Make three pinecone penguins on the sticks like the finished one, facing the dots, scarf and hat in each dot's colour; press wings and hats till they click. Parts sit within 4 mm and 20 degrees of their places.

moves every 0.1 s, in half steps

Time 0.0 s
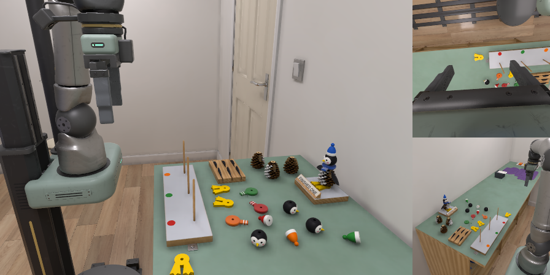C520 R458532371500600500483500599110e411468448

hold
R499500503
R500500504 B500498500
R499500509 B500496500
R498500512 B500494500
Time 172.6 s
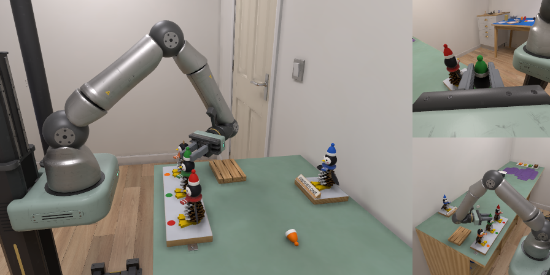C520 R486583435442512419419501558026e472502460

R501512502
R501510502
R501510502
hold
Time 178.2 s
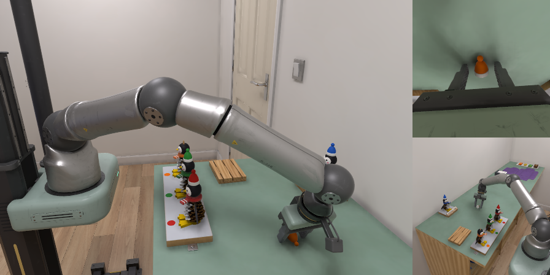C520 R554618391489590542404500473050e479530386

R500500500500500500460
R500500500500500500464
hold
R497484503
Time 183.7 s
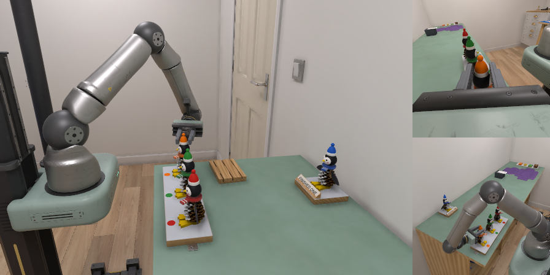C520 R481584468491512401400499509045e454502486

hold
hold
hold
hold
R502466495502500499500
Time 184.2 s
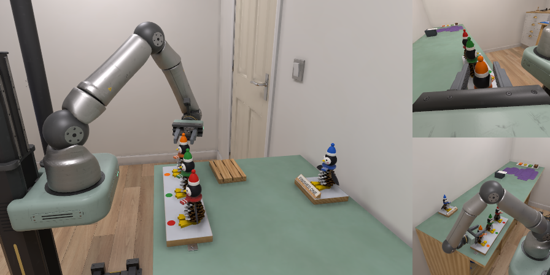C520 R481583468491512401400499509045e454502487

R505434487506502498500
R512430467529508496500
R524440449552512495500
R530450437563514491500
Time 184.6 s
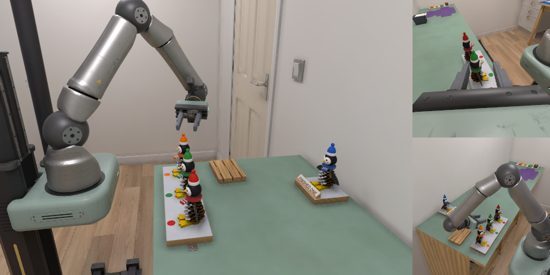C520 R485568459485539409401499516045e447486471

R533460438567516489500
R534466438568516486500
R534466438567516483500
R537464439561514481500
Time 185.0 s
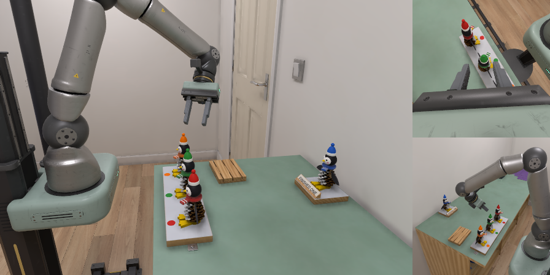C520 R492561447483576438403499526045e432472447

R538462441551512483500
R527468452530508489500
R518478466
R508490483
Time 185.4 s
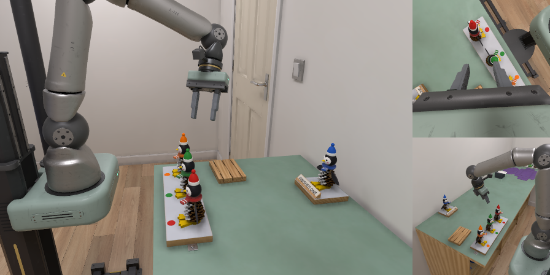C520 R498554435487591460405500532045e424469439

R502498495
hold
R501500502500500500500
hold
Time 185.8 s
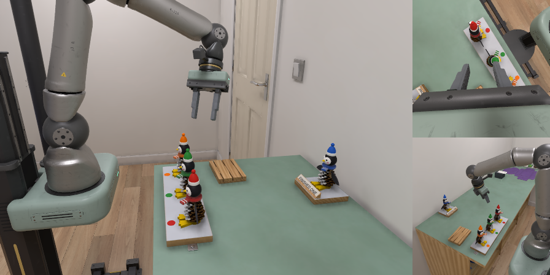C520 R498554435487591460405500532045e424469439

R500500500
hold
hold
hold
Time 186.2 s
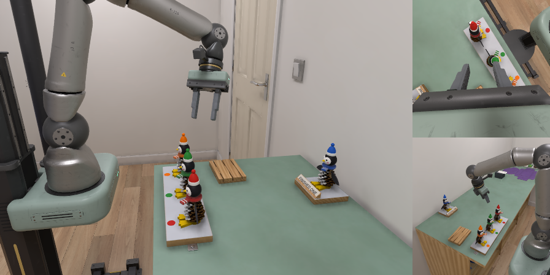C520 R498554435487591460405500532045e424469439

done
